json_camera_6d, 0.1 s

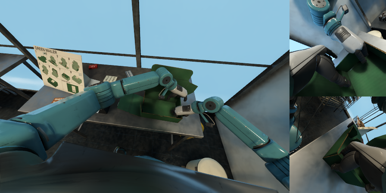R 209 119 614, 3 42 91, -99 -10 8, 3, tips 16 32 125, 18 50 121, 5 50 119. L 198 18 601, 6 46 89, -99 -7 10, 61, tips 16 5 124, 15 -98 126, 7 -43 74. Base. Head 11 53. Camera 596, 0 -60 -80
{"right": {"position": [0.209, 0.119, 0.614], "rotation": [-0.126, 0.903, -0.411, -0.991, -0.101, 0.083], "gripper": 0.003, "thumb": [0.016, 0.032, 0.125], "index": [0.018, 0.050, 0.121], "middle": [0.005, 0.050, 0.119]}, "left": {"position": [0.198, 0.018, 0.601], "rotation": [-0.114, 0.886, -0.449, -0.992, -0.075, 0.104], "gripper": 0.061, "thumb": [0.016, 0.005, 0.124], "index": [0.015, -0.098, 0.126], "middle": [0.007, -0.043, 0.074]}, "base": [0.000, 0.000, 0.000], "head": [0.191, 0.927]}

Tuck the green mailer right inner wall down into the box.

{"right": {"position": [0.208, 0.122, 0.617], "rotation": [-0.129, 0.902, -0.413, -0.991, -0.105, 0.080], "gripper": 0.000, "thumb": [0.019, 0.058, 0.116], "index": [0.020, 0.039, 0.115], "middle": [0.005, 0.035, 0.108]}, "left": {"position": [0.199, 0.018, 0.601], "rotation": [-0.114, 0.886, -0.449, -0.992, -0.075, 0.104], "gripper": 0.061, "thumb": [0.016, 0.005, 0.124], "index": [0.015, -0.099, 0.126], "middle": [0.007, -0.044, 0.074]}, "base": [0.000, 0.000, 0.000], "head": [0.190, 0.927]}
